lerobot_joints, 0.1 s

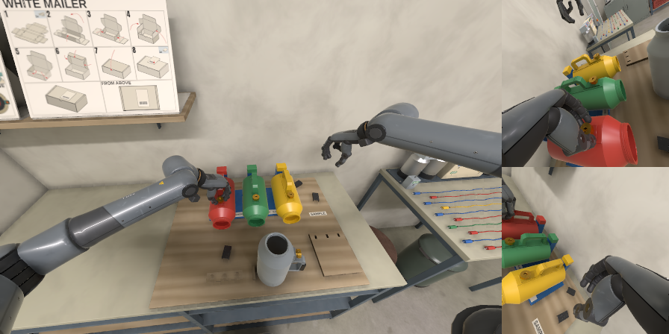R joints 63 97 -65 111 96 -44 7, 590 -345 335, 0 1 -100, 91 42 0, 32, tips 17 23 124, 26 71 124, 6 71 125, -13 40 67. L joints 42 53 -51 112 65 -55 1, 555 74 196, 0 0 -100, -53 85 0, 21, tips 17 -27 124, 25 -64 124, 6 -65 125, -13 -40 66. Torso joints 781. Base. Head -5 41. Camera 133 -7 723, 75 -6 -66, -9 -100 0
{"right_j1.pos": 62.6, "right_j2.pos": 96.6, "right_j3.pos": -64.9, "right_j4.pos": 111.4, "right_j5.pos": 95.9, "right_j6.pos": -44.3, "right_j7.pos": 6.7, "right_grip.pos": 33, "right_thumb_x.pos": 17.3, "right_thumb_y.pos": 22.6, "right_thumb_z.pos": 123.6, "right_index_x.pos": 25.7, "right_index_y.pos": 70.9, "right_index_z.pos": 124.3, "right_middle_x.pos": 5.6, "right_middle_y.pos": 70.8, "right_middle_z.pos": 124.6, "right_ring_x.pos": -13.1, "right_ring_y.pos": 40.3, "right_ring_z.pos": 66.5, "left_j1.pos": 41.7, "left_j2.pos": 53.2, "left_j3.pos": -51.3, "left_j4.pos": 111.6, "left_j5.pos": 65.0, "left_j6.pos": -55.5, "left_j7.pos": 0.6, "left_grip.pos": 21, "left_thumb_x.pos": 16.7, "left_thumb_y.pos": -27.2, "left_thumb_z.pos": 123.9, "left_index_x.pos": 25.1, "left_index_y.pos": -63.9, "left_index_z.pos": 124.5, "left_middle_x.pos": 5.6, "left_middle_y.pos": -64.7, "left_middle_z.pos": 125.4, "left_ring_x.pos": -13.1, "left_ring_y.pos": -40.1, "left_ring_z.pos": 66.2, "t1.pos": 780.6, "forward.pos": 0.0, "left.pos": 0.0, "turn_left.pos": 0.0, "pan.pos": -4.9, "tilt.pos": 41.3}

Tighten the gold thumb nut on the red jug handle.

{"right_j1.pos": 62.6, "right_j2.pos": 96.5, "right_j3.pos": -64.9, "right_j4.pos": 111.2, "right_j5.pos": 95.9, "right_j6.pos": -44.4, "right_j7.pos": 6.7, "right_grip.pos": 33, "right_thumb_x.pos": 17.9, "right_thumb_y.pos": 22.3, "right_thumb_z.pos": 123.1, "right_index_x.pos": 25.5, "right_index_y.pos": 70.7, "right_index_z.pos": 124.3, "right_middle_x.pos": 5.6, "right_middle_y.pos": 70.7, "right_middle_z.pos": 124.5, "right_ring_x.pos": -13.2, "right_ring_y.pos": 40.3, "right_ring_z.pos": 66.6, "left_j1.pos": 46.1, "left_j2.pos": 51.9, "left_j3.pos": -51.1, "left_j4.pos": 104.8, "left_j5.pos": 82.1, "left_j6.pos": -58.8, "left_j7.pos": -24.4, "left_grip.pos": 0, "left_thumb_x.pos": 21.8, "left_thumb_y.pos": -66.2, "left_thumb_z.pos": 105.3, "left_index_x.pos": 24.0, "left_index_y.pos": -47.3, "left_index_z.pos": 117.4, "left_middle_x.pos": 5.6, "left_middle_y.pos": -46.3, "left_middle_z.pos": 115.3, "left_ring_x.pos": -13.1, "left_ring_y.pos": -40.1, "left_ring_z.pos": 63.1, "t1.pos": 780.5, "forward.pos": 0.0, "left.pos": 0.0, "turn_left.pos": 0.0, "pan.pos": -4.8, "tilt.pos": 41.3}
